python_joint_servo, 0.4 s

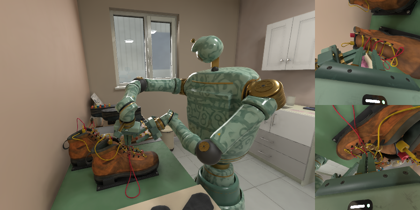R joints 107 13 -109 78 -124 117 -35, 526 -128 947, -7 -36 -93, 85 -51 13, 4. L joints 59 -6 -85 100 24 -116 21, 474 -143 949, 89 -18 -41, -39 14 -91, 26. Torso joints 298. Base. Camera 710 511 1280, -47 -85 -22, -87 49 -3
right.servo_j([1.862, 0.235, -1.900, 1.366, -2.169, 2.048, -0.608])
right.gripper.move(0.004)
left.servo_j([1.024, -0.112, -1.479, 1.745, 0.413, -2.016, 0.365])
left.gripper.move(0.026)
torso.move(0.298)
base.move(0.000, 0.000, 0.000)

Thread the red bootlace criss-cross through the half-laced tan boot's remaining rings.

right.servo_j([1.878, 0.144, -1.978, 1.291, -2.141, 2.080, -0.810])
right.gripper.move(0.000)
left.servo_j([1.046, -0.114, -1.472, 1.717, 0.418, -1.980, 0.351])
